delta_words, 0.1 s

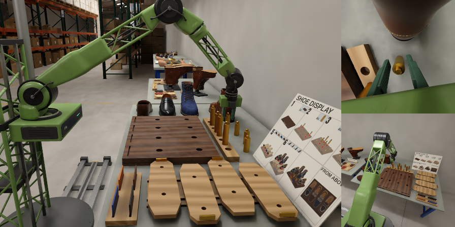R 318 431 1329, -1 98 21, 100 0 7, 40. Base. Camera 467, 0 29 96, 100 -1 0

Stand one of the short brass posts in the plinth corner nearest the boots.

R right 0 tipaway 0
